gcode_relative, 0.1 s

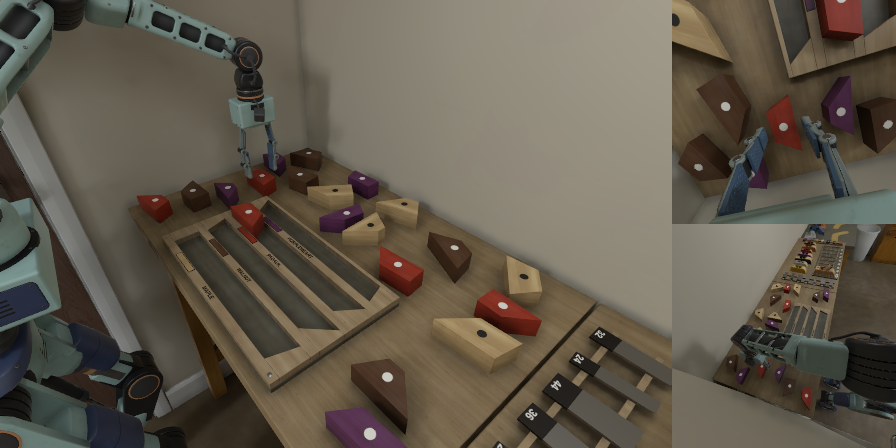R 587 185 70, 0 1 -100, -100 -4 0, 61. Base. Camera 216 -713 537, 46 68 -57, 82 -58 -3

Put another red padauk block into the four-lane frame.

G91 G1 X0.1 Y0.0 Z-3.1 A0.2 B0.0 C0.0 S61.0
